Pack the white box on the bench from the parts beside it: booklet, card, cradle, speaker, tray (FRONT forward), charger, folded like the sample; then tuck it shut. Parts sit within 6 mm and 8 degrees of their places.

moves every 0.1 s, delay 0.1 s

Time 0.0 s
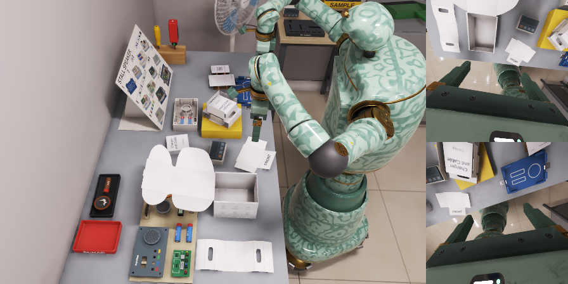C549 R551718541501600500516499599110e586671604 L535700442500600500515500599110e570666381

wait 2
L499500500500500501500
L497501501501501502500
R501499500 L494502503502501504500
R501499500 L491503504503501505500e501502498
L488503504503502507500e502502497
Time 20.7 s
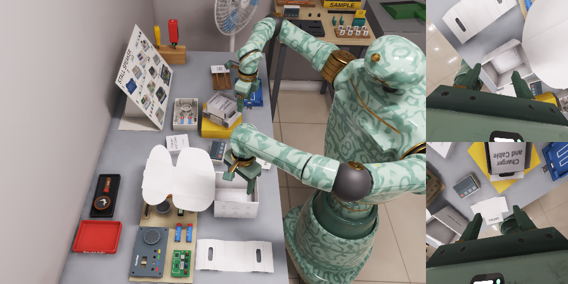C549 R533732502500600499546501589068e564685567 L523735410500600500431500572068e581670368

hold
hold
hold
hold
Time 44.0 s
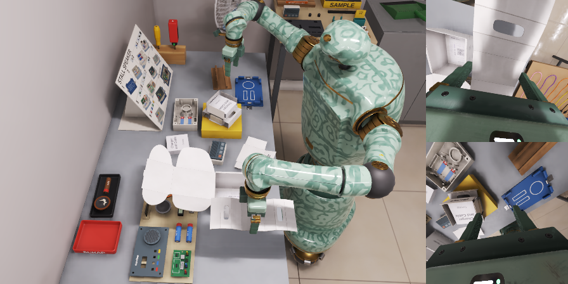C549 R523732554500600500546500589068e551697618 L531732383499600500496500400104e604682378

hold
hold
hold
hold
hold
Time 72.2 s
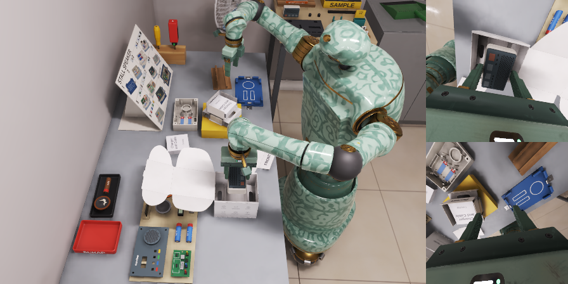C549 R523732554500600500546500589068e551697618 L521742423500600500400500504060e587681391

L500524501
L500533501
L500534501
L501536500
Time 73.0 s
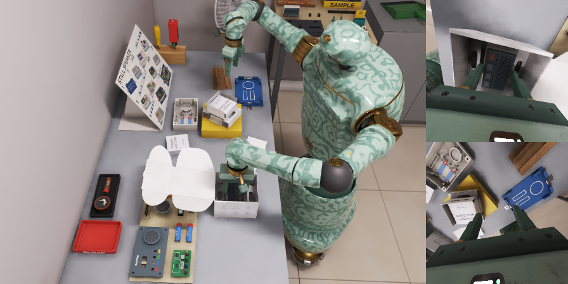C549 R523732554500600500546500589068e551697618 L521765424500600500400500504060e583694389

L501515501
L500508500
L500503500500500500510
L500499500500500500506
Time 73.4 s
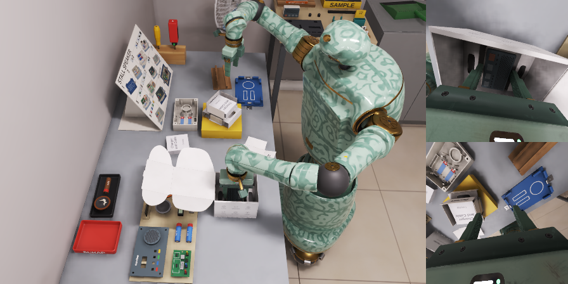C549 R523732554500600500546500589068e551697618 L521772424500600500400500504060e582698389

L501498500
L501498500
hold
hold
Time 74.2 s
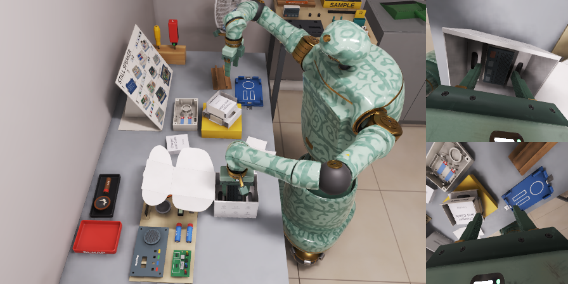C549 R523732554500600500546500589068e551697618 L521764424500600500400500504066e583693389

L500458500
L501460500500500500460
L501467500500500500460
L500477500500500500460
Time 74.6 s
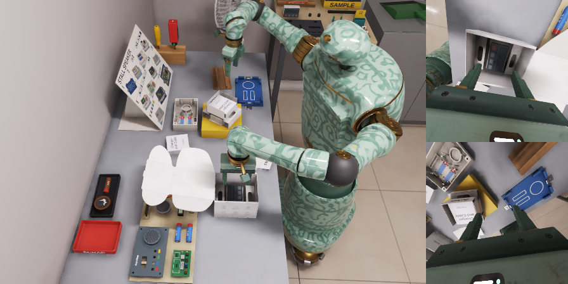C549 R523732554500600500546500589068e551697618 L521749424500600500400500504052e585686390

L500488500500500500482
hold
hold
hold
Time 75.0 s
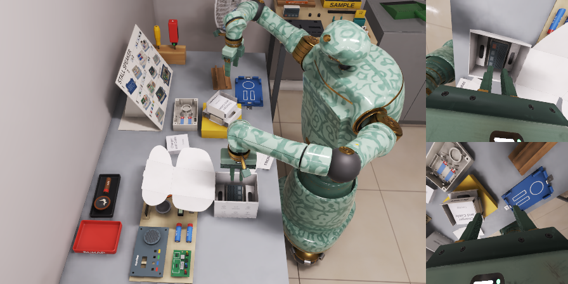C549 R523732554500600500546500589068e551697618 L521744424500600500400500504018e586683390

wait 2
B498498502
B492494510
B485487521
B477479532
B470473540
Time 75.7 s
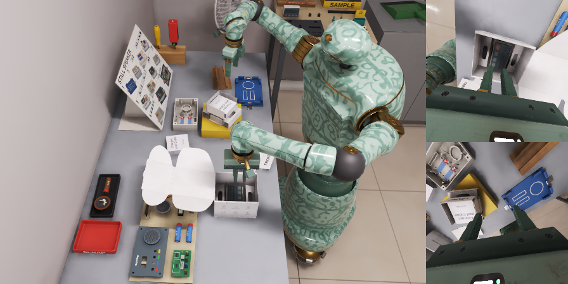C549 R524732553500600501543500590068e549697619 L528745423500600501400500500018e596683394

B465469546
B463466551
B462466552
B463466552
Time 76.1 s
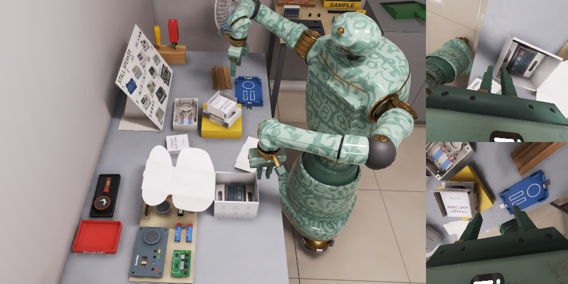C549 R529732554500600500530500595068e544697622 L550744426500600500401500486018e623683407

B465468548
B469472542
B475478533
B483485523
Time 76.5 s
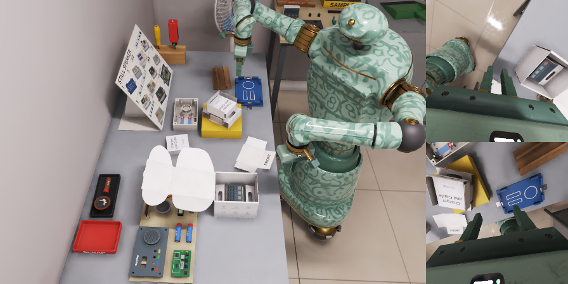C549 R533732556500600500517500599068e539697625 L571744431500600500404500473018e644683421

B491493512
hold
hold
hold
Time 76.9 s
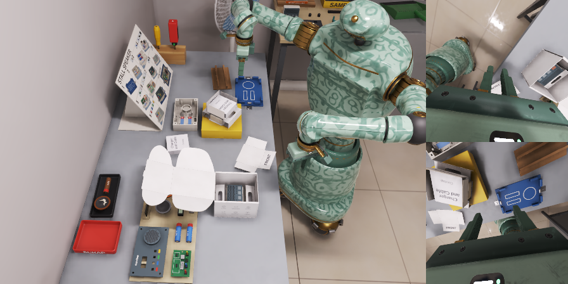C549 R534732556500600500514500599068e538697625 L576744433500600500405500470018e648683423

hold
hold
hold
L500500502500501501500
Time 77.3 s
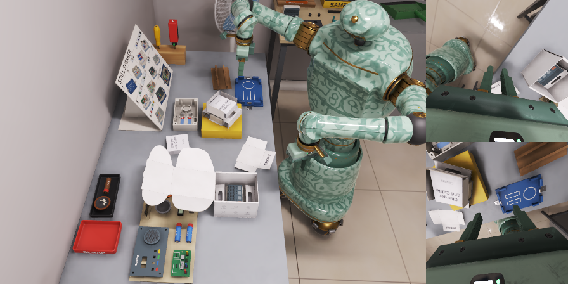C549 R534732556500600500514500599068e538697625 L576744432500600500405500470018e648683423

L498501512500505506500
L496503522500509511500
L495507529501512514500
L494511532501513515500
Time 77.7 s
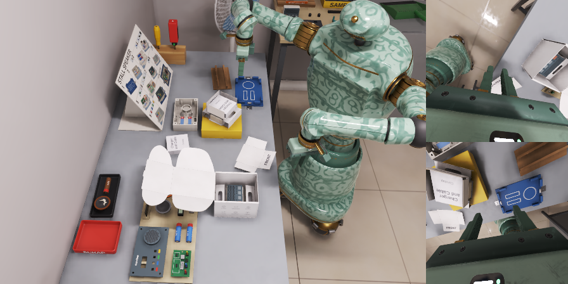C549 R534732556500600500514500599068e538697625 L574746440487599501403487481018e651686421

L494513530501515518500
L494513527501517520500
L494514527502518521500
L494515528502518521500
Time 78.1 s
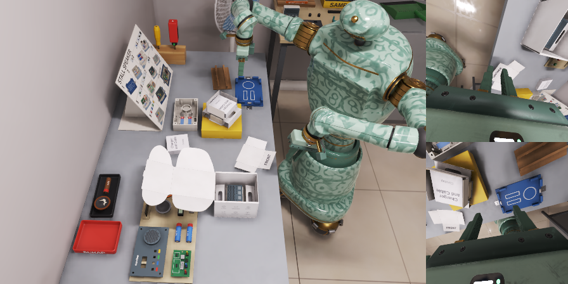C549 R534732556500600500514500599068e538697625 L571752452462592509408461504018e658694416

L494517529502518521500
L494518530501517521500
L496517528501515519500
L497514523501513516500
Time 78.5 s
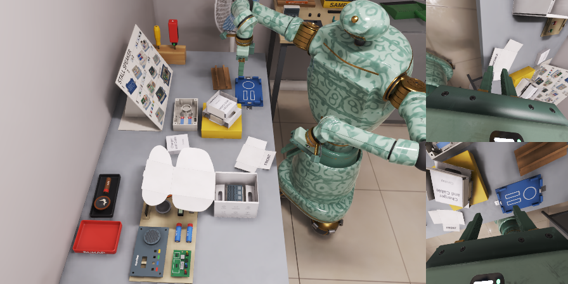C549 R534732556500600500514500599068e538697625 L569759464440577522426437523018e662706414

L498508514501508509500
L500503505
L500500500500501501500
hold
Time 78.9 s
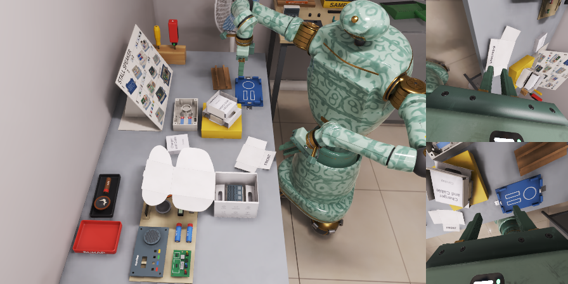C549 R534732556500600500514500599068e538697625 L568761468436572527434431528018e663710413

hold
hold
hold
L497512501
L493524502500499500500
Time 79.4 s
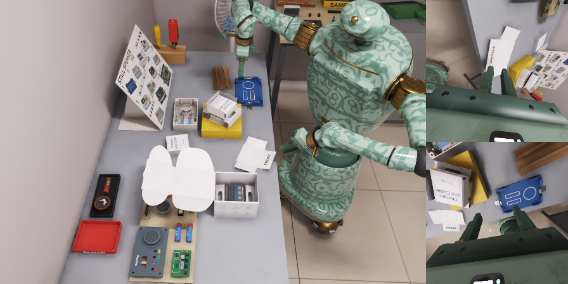C549 R534732556500600500514500599068e538697625 L568762468436572527434430528018e663710413

L491531502
L490531502
L491526503
L491518503
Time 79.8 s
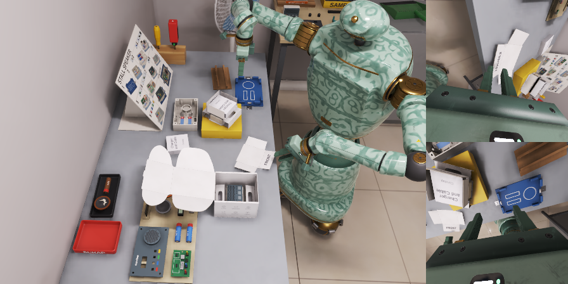C549 R534732556500600500514500599068e538697625 L564773468436572527434430528018e659717415

L489509504
L489502505
L491495504501499502500e492498502
L493490502502499503500e498497500
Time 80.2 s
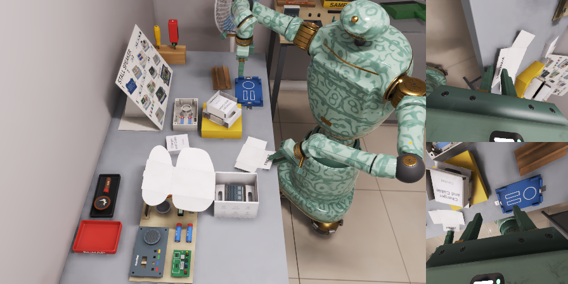C549 R534732556500600500514500599068e538697625 L560778471436572527434430528018e654720416

L494488502502500504500
L495488503501500504500
L497492502501500503500
hold
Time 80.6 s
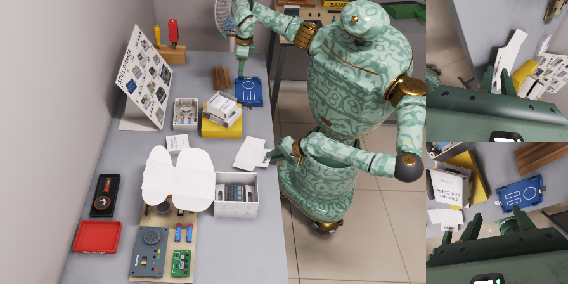C549 R534732556499600500514500599068e538697625 L557774471432568528437427526018e654720416

hold
L501500500500500500482
hold
hold
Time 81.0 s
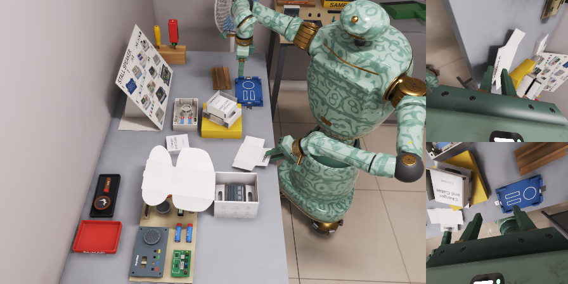C549 R534732556500600500514500599068e538697625 L557774471431567529438426525017e654720416

hold
hold
hold
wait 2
L499486501
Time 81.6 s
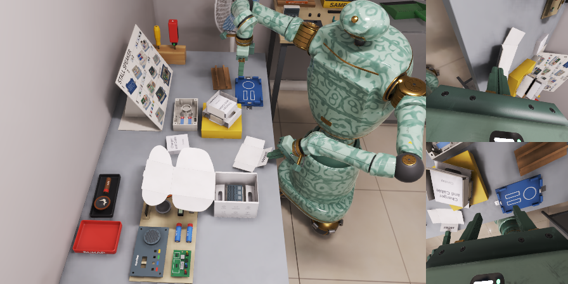C549 R534732556500600500514500599068e538697625 L557774471432567529438426525000e654720416

L497472502
L496461502
L496456502
L496453502
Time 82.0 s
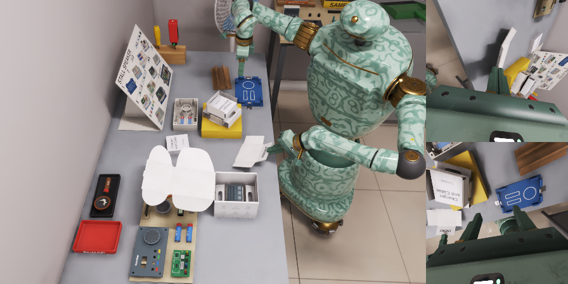C549 R534732556500600500514500599068e538697625 L556762472431567529438426525000e653712416

L496453502
L496455502
L496454501e499471503
L497454500
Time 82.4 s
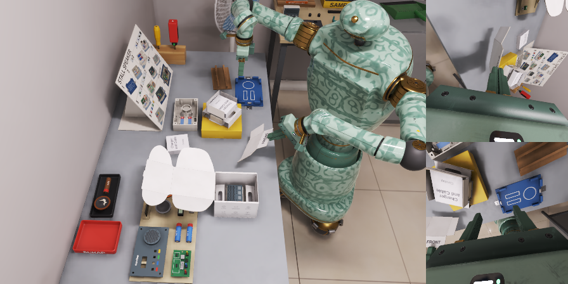C549 R534732556500600500514500599068e538697625 L554744472431567529438426525000e652704416

L498454497499499500500
L501458487499493500500
L505464476500487500500
L508477467500483501500
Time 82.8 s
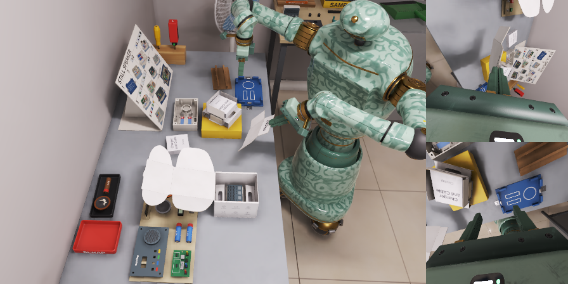C549 R534732556500600500514500599068e538697625 L553726470431567526437426523000e653693418

L510489463500481501500
L510497466500483500500
L508498472500487500500
L505499485500493500500
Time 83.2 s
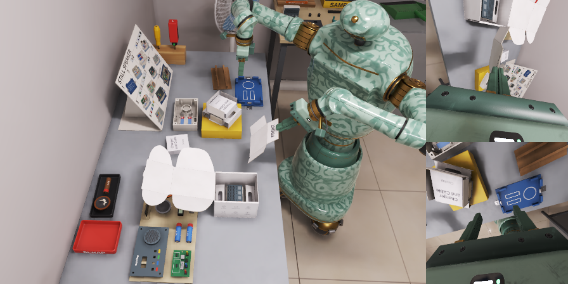C549 R534732556500600500514500599068e538697625 L557719456426567508434426506000e661689417

L502500495
L500500499499499500500
L500500500
hold
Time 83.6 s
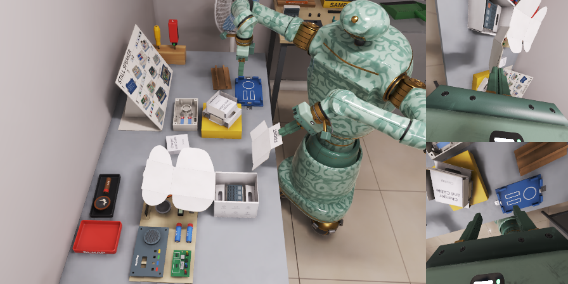C549 R534732556500600500514500599068e538697625 L558719452426567503433426502000e663689416

hold
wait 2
B503500500
B506500500
B509501500
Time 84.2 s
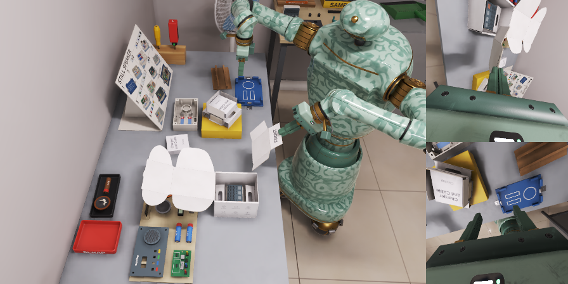C549 R534732556499600500514500599068e538697625 L558719452426567502433425502000e663689416

B512501500
B515501499
B518501499
B520501500
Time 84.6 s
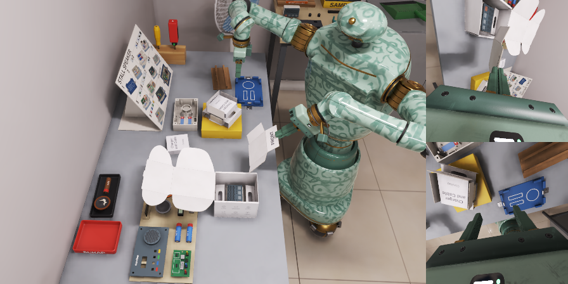C549 R529732552499600500514500599068e533697621 L553719448426567503433425502000e657689411

B522501500
B523501500
B525502499
B525502500
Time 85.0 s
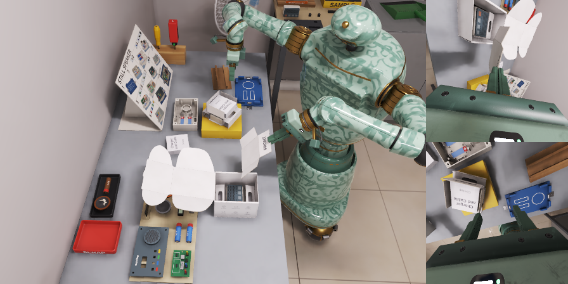C549 R522732546500600500514500599068e526697614 L546719442426567503433426502000e650689405

B526502500
B526501500
B526501499
B525501499
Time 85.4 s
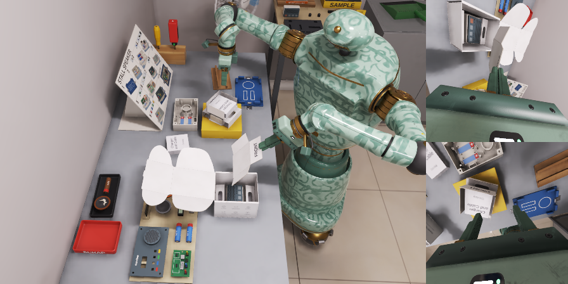C549 R515732539499600500514500599068e519697609 L539719435426567503433426502000e644689400

B524501499
B522501500
B520502500
B518502500
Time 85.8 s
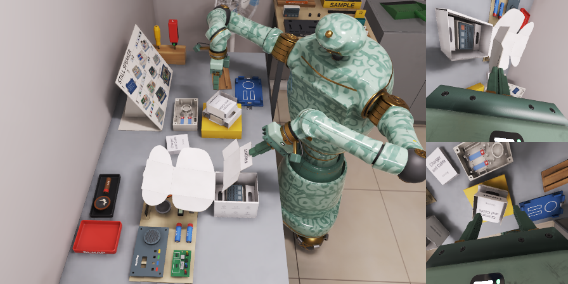C549 R507732533500600500514500599068e512697603 L531719429426567503433426503000e635689393

B516501500
B513500500
B510500500
B507501500
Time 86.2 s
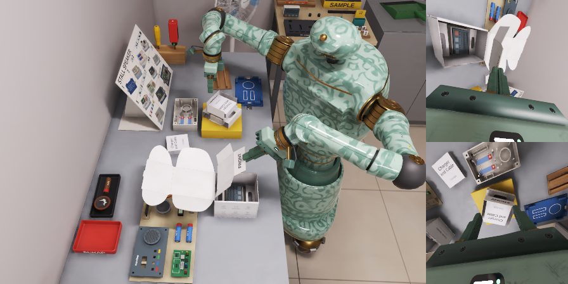C549 R502732529500600500514500599068e507697598 L525719424426567503433426503000e630689389

B504501500
hold
hold
hold
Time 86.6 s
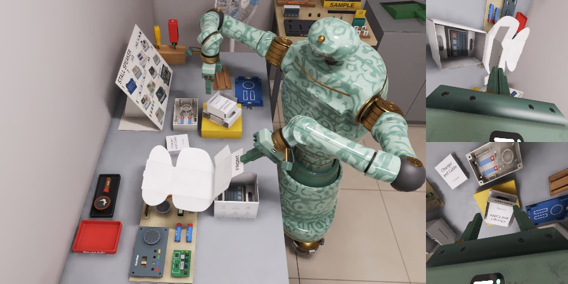C549 R500732527500600500514500599068e505697597 L524719423426567503433426503000e629689387

hold
hold
hold
hold
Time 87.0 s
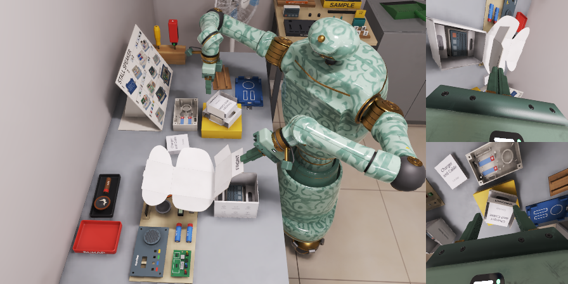C549 R500732527500600500514500599068e505697597 L524719423426567503433426503000e629689387

hold
L506509500500500499500
L512518500500500498500
L518521499500500498500
L522519499500500497500
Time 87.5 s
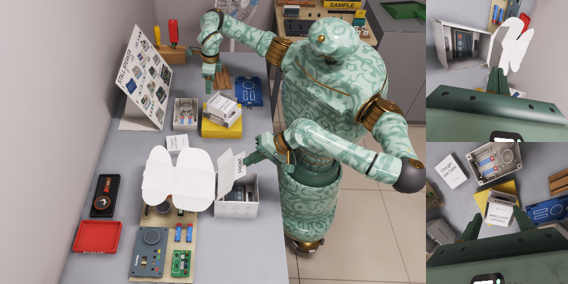C549 R500732527500600500514500599068e505697597 L527724423427568503432427503000e631690387

L521516499500500494500
L517515500500500491500
L510515501500500487500
L504516500499500483500
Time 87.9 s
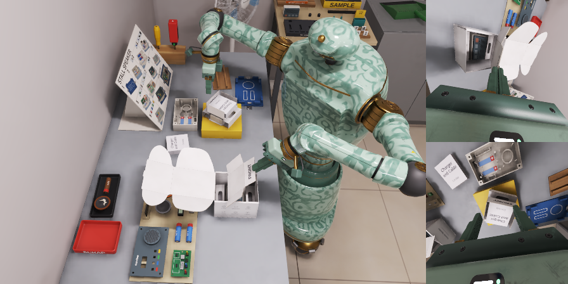C549 R500732527500600500514500599068e505697597 L535731423434575503425434503000e635692385

L498516500499500481500
L494516500499500480500
L492516501499500480500
L491516501499500481500
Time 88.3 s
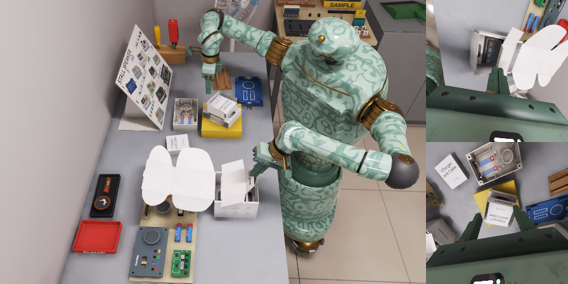C549 R500732527499600500514500599068e505697597 L533739423460592502408460504000e621687390

L490517500499500481500
L490517500499500481500
L491520500499500482500
L493523500499500484500
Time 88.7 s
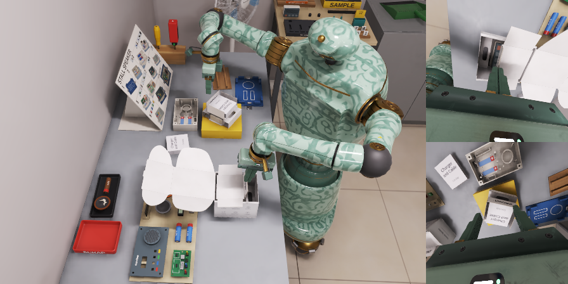C549 R500732527499600500514500599068e505697597 L529747423487599501401487504000e605686398

L496522500500500488500
L498520500500500494500
L500518500499500497500
L500516500
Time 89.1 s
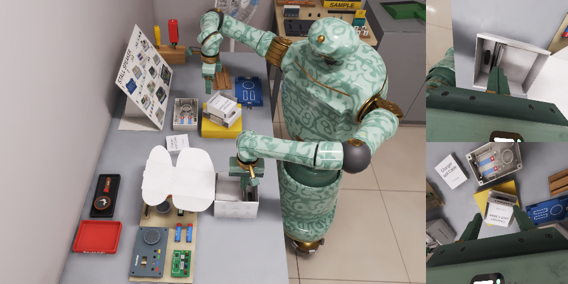C549 R500732527499600500514500599068e505697597 L528755423499600500400499504000e598688402

L500509500500500499500
L500503500
hold
hold
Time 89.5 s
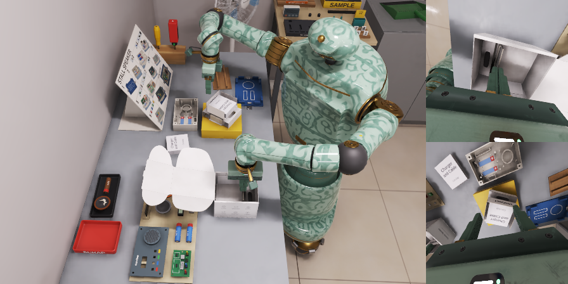C549 R500732527500600500514500599068e505697597 L528759423500600500400500504000e596691403

L501499501500500500510
hold
hold
hold
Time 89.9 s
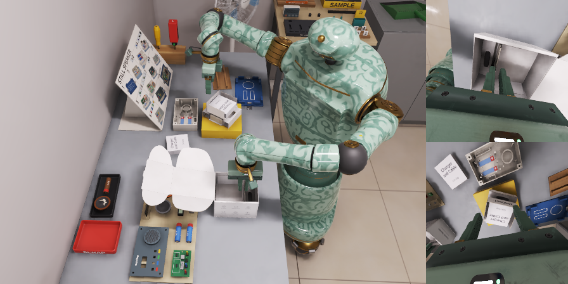C549 R500732527500600500514500599068e505697597 L528759423500600500400500504010e596691403

L500500500
L500505500
L500510500
L495509500
L490504500500500501516
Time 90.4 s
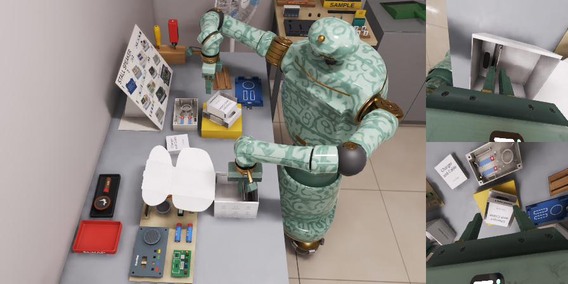C549 R500732527500600500514500599068e505697597 L527762423501600500400501504010e596692402

L489501501
L490500501
L488500501
L485502501
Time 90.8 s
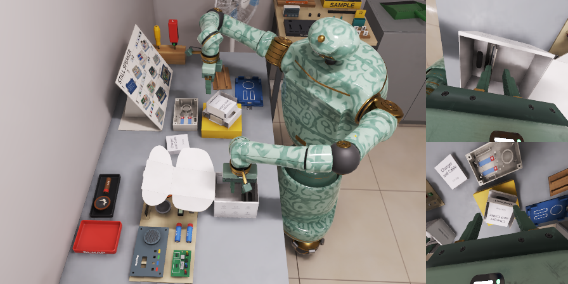C549 R500732527499600500514500599068e505697597 L522762423500600501400500504026e592694406

L484504501
L485507500
L487510500
L489511500
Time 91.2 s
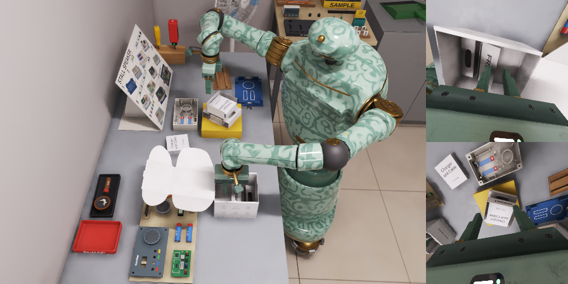C549 R500732527499600500514500599068e505697597 L516765423500600501400500504026e587696410

L493510501
L497508501
L499504500
hold
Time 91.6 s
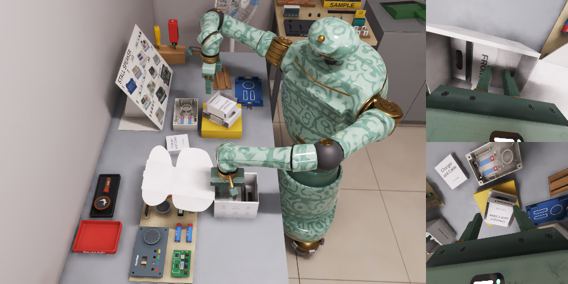C549 R500732527499600500514500599068e505697597 L513769424500600500400500504027e584700413

hold
L500501500
L500502500
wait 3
L504501500
L507501500
L510501500
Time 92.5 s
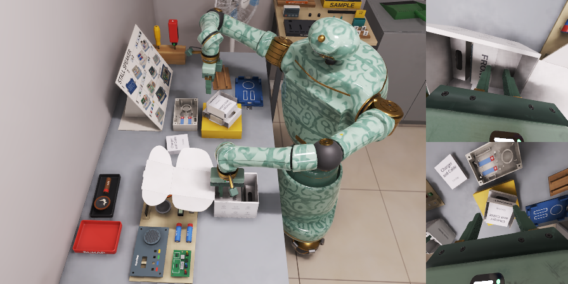C549 R500732527500600500514500599068e505697597 L514769424500600500400500504026e585699411

L510501500
L510501500
L510501500
L510501499
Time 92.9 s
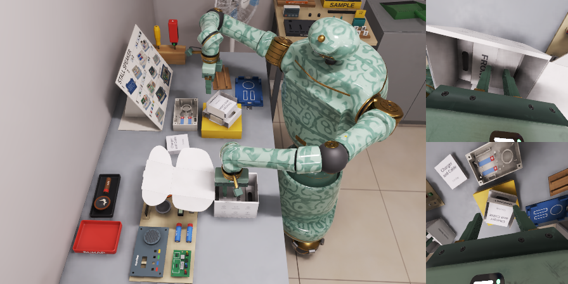C549 R500732527500600500514500599068e505697597 L518769424500600500400500504026e588698408

L510501499
L507501500
L504500500
L504493500
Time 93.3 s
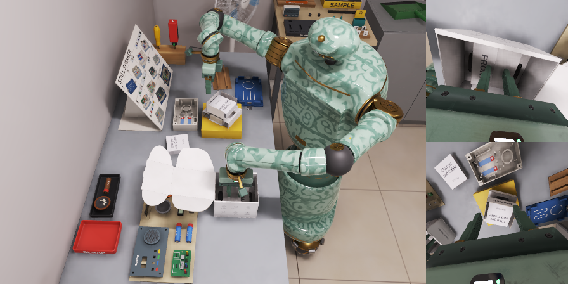C549 R500732527500600500514500599068e505697597 L521769423499600500400499504026e590698406

L507484500
L513480500
L518481500
L521483500
